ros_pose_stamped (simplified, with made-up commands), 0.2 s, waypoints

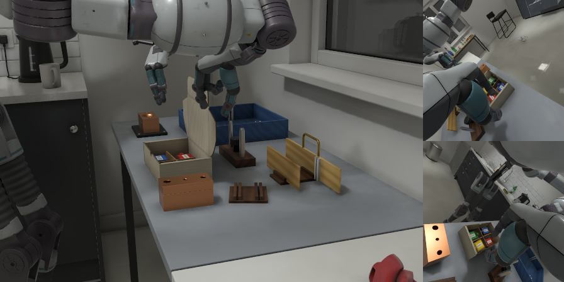R 678 -267 212, -9 28 -96, -86 46 22, 22, tips 21 28 153, 22 87 155, 8 54 93. L 495 49 174, 11 -8 -99, 0 100 -8, 22, tips 22 -29 153, 23 -88 154, 8 -54 93. Base. Camera 747 -1377 440, -7 96 -27, 100 6 -3
right_pose: {position: {x: 0.6781, y: -0.2668, z: 0.2124}, orientation: {x: -0.499, y: 0.854, z: 0.146, w: 0.030}}
right_gripper: {position: 0.0220}
right_thumb: {thumb_x: 0.0213, thumb_y: 0.0283, thumb_z: 0.1531}
right_index: {index_x: 0.0223, index_y: 0.0873, index_z: 0.1549}
right_middle: {middle_x: 0.0084, middle_y: 0.0541, middle_z: 0.0929}
left_pose: {position: {x: 0.4946, y: 0.0487, z: 0.1739}, orientation: {x: -0.003, y: 0.998, z: -0.042, w: 0.055}}
left_gripper: {position: 0.0219}
left_thumb: {thumb_x: 0.0215, thumb_y: -0.0287, thumb_z: 0.1531}
left_index: {index_x: 0.0226, index_y: -0.0877, index_z: 0.1545}
left_middle: {middle_x: 0.0083, middle_y: -0.0543, middle_z: 0.0930}
base: {forward: 0.0000, left: 0.0000, turn_left: 0.000}

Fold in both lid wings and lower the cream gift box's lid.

right_pose: {position: {x: 0.6784, y: -0.2671, z: 0.2128}, orientation: {x: -0.497, y: 0.855, z: 0.146, w: 0.029}}
right_gripper: {position: 0.0218}
right_thumb: {thumb_x: 0.0215, thumb_y: 0.0287, thumb_z: 0.1531}
left_pose: {position: {x: 0.5015, y: 0.0468, z: 0.1797}, orientation: {x: 0.009, y: 0.997, z: -0.052, w: 0.057}}
left_gripper: {position: 0.0222}
left_thumb: {thumb_x: 0.0214, thumb_y: -0.0278, thumb_z: 0.1537}
left_index: {index_x: 0.0221, index_y: -0.0882, index_z: 0.1549}
left_middle: {middle_x: 0.0082, middle_y: -0.0545, middle_z: 0.0936}
base: {forward: -0.0001, left: 0.0006, turn_left: -0.001}
